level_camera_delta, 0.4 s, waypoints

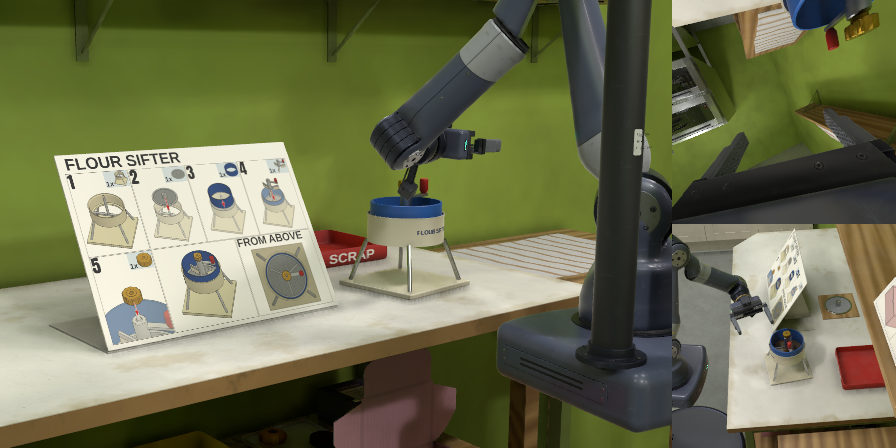R 218 139 1697, 55 7 84, -83 -5 55, 110. Base. Camera 408, 0 16 99, 100 -1 0

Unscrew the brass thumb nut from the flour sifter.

R507503503501510518457 B500500500
